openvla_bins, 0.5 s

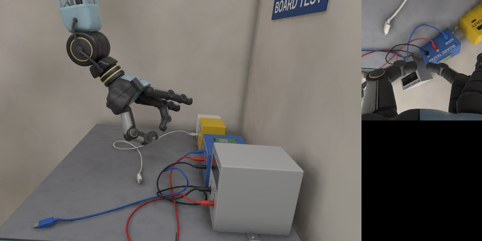R -55 34 729, 61 77 19, 54 -58 62, 19, tips 0 -22 158, 30 124 157, 0 20 160, -30 124 157. Camera 378, 7 -95 -29

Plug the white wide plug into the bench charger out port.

112 135 129 105 157 151 31 128 128 128 128 128 128 128 128 128 128 128 128
